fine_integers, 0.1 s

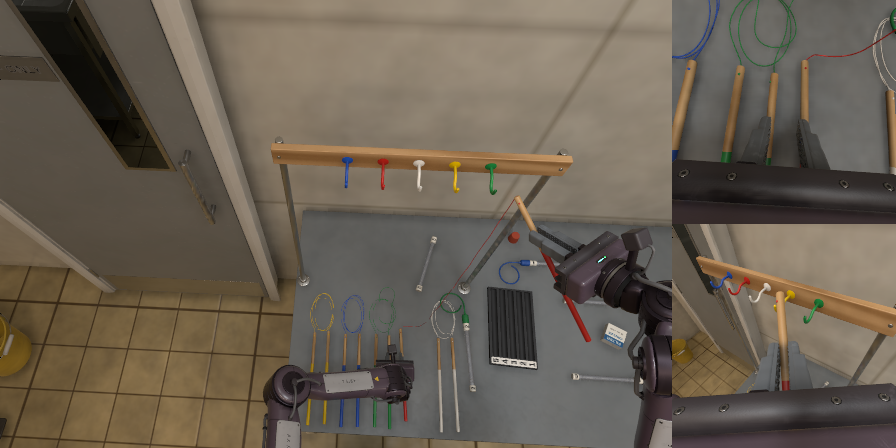R 534 -228 839, 76 47 -44, 52 -85 0, 9. L 505 -76 27, 57 -12 -81, -7 -99 10, 27. Base. Camera 215 118 1533, 45 -2 -89, -3 -100 0
53405,-22819,83928,-23581,-6610,-14605,858,50524,-7627,2671,28832,-618,9091,2749,0,0,0

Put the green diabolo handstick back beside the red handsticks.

53400,-22964,83900,-23580,-6596,-14604,8,50500,-7968,2591,28825,-621,9070,2758,-8,-17,-1
